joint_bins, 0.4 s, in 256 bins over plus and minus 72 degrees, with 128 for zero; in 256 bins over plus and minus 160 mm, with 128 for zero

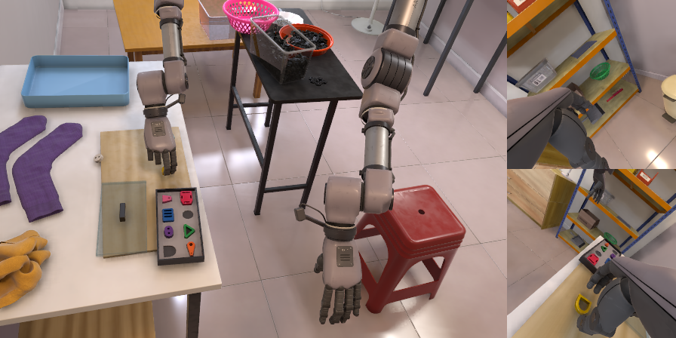R joints -47 27 105 35 -20 -18, 173 -377 41, 0 0 -100, 96 27 0, 47, tips 15 16 125, 23 78 126, 5 78 125, -11 40 66, -27 38 59. L joints 35 -17 39 153 40 -160, 622 -23 104, 0 0 -100, -100 0 0, 96, tips 15 12 123, 26 -105 124, 5 -106 125, -16 -106 122, -40 -102 103. Torso joints 650. Base. Camera 1082 -308 916, -71 14 -69, 8 99 12

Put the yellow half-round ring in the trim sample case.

132 125 122 135 128 118 101 128 131 128 128 124 128 128 125 128 128 128 129 128 128 129 128 128 128 128 128 128 255 128 128 128 128 128 128 128 128 128 128 128 128 128 128 128 128 128 128 128
